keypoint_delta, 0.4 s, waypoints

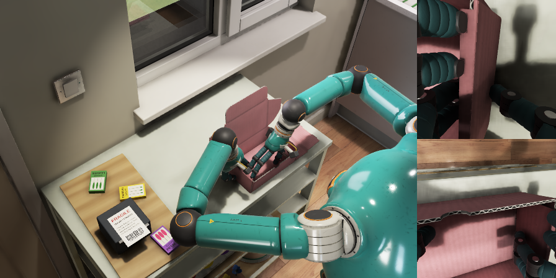R 214 1182 930, -28 94 -17, -71 -33 -63, 117, tips 0 -64 145, 12 71 144, -12 69 145. L 119 1212 917, 21 96 18, -71 28 -65, 7, tips 0 11 145, 12 -13 146, -12 -13 146. Base. Camera 1242, 2 75 66, 100 -2 0

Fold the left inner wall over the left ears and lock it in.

R495515497512489503529524522t500501500i500464505m500470504 L499500500505497506495501497t500499499i500504498m500503498 B500500500
